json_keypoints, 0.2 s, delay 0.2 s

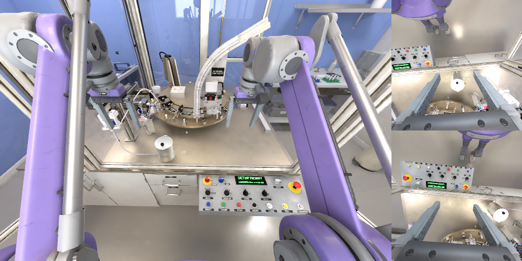R 430 -156 491, 0 0 -100, 0 100 0, 80. L 372 248 523, 0 0 -100, 0 100 0, 80. Camera 36 2 815, 74 1 -68, 2 -100 0
{"right": {"points": [429.0, -156.3, 611.2, 429.6, -206.3, 491.2, 429.5, -106.3, 491.2]}, "left": {"points": [371.9, 248.4, 643.3, 372.2, 298.4, 523.2, 372.2, 198.4, 523.3]}}

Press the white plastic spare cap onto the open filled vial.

{"right": {"points": [432.7, -156.3, 611.3, 433.2, -206.3, 491.3, 433.1, -106.3, 491.3]}, "left": {"points": [395.9, 236.1, 615.9, 401.0, 282.6, 496.0, 401.0, 189.6, 496.0]}}
